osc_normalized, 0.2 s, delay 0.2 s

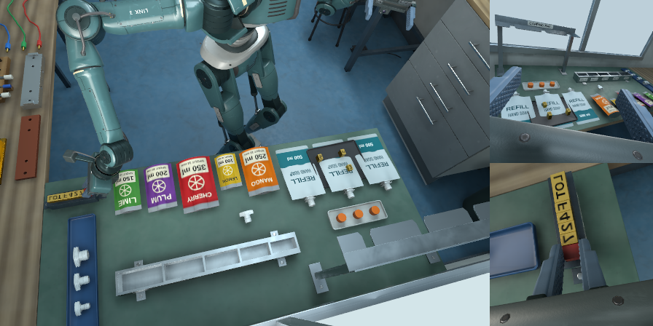R 3 -742 58, -35 -53 -77, -79 61 -6, 19. L 389 138 341, 42 -90 -7, -90 -43 2, 110. Base. Camera 491 -722 879, -22 38 -90, 78 63 8

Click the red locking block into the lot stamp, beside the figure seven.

[-0.003, -0.004, -0.027, 0.013, 0.001, 0.000, 1.00, 0.000, 0.000, 0.000, 0.000, 0.000, 0.000, -1.00, 0.000, 0.000, 0.000]
